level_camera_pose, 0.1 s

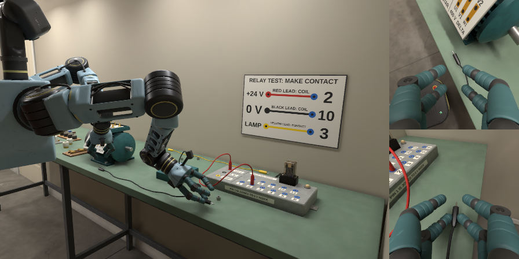R 40 358 776, 80 52 -29, -34 0 -94, 24, tips 19 -20 131, 19 20 131, -19 12 132, -19 -11 133. L -392 305 1053, -25 82 52, 90 0 44, 24, tips 19 20 131, 19 -20 131, -19 -20 131, -19 20 131. Base. Camera 413, 0 19 98, 100 -2 0
R510590444580552471466500406024t500500500i500500500m500500500r500500500 L402576513475582552590500544024t500500500i500500500m500500500r500500500 B500500500

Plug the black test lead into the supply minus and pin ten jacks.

R517590439580553473468500405024i500499500m500485494r500516494 L405584508470581550586500551024i500501501
